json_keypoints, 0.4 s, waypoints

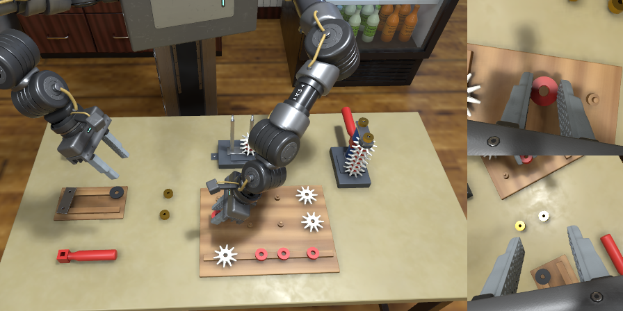R 485 -263 998, 25 43 -87, 87 -50 0, 47. L 568 -67 817, -16 -47 -87, -95 32 0, 27. Base. Camera 1020 -176 1672, -57 19 -80, 29 96 2
{"right": {"points": [456.0, -315.2, 1102.4, 456.5, -246.5, 998.5, 514.5, -279.7, 998.3]}, "left": {"points": [587.2, -10.4, 920.8, 546.0, -59.6, 816.8, 590.2, -74.6, 816.8]}, "base": [0.0, 0.0, 0.000]}

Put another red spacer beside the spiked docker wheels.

{"right": {"points": [455.6, -314.5, 1102.9, 456.1, -245.9, 998.9, 514.2, -279.1, 998.8]}, "left": {"points": [498.9, 61.6, 1015.0, 468.6, 9.0, 911.0, 487.3, 2.0, 911.0]}, "base": [0.1, 0.0, 0.001]}
